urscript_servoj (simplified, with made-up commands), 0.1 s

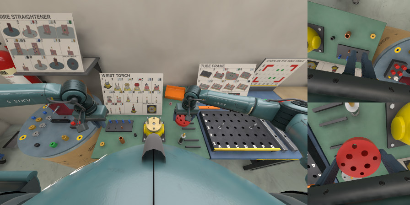R joints 64 41 -87 99 -112 79 -120, 442 -176 117, 1 0 -100, 1 100 0, 92. L joints 101 63 -117 129 -97 73 -114, 342 243 218, 0 0 -100, -1 100 0, 14. Torso joints 499. Base. Head 0 49. Camera 108 0 644, 66 0 -75, 0 -100 0
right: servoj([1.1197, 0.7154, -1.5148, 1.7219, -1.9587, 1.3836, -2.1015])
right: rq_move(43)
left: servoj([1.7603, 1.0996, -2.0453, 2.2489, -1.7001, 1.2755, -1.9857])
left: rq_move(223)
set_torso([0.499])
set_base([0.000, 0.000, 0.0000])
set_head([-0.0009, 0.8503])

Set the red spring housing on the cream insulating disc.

right: servoj([1.1822, 0.6511, -1.4852, 1.7819, -1.9140, 1.4857, -2.0040])
right: rq_move(66)
left: servoj([1.7601, 1.1006, -2.0457, 2.2497, -1.7011, 1.2750, -1.9858])
set_base([0.000, 0.000, -0.0001])
set_head([-0.0020, 0.8486])
